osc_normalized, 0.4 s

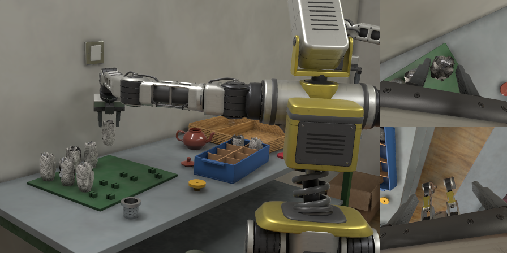R 384 -125 339, 0 0 -100, 0 -100 0, 110. L 451 677 161, 41 12 -91, 28 -96 0, 52. Base. Camera -1279 243 619, 96 7 -25, 8 -100 4

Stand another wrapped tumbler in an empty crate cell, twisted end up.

[0.000, 0.000, 0.000, 0.000, 0.000, 0.000, -1.00, 0.069, -0.535, 0.121, 0.001, 0.004, -0.106, 0.16, 0.000, 0.000, 0.000]
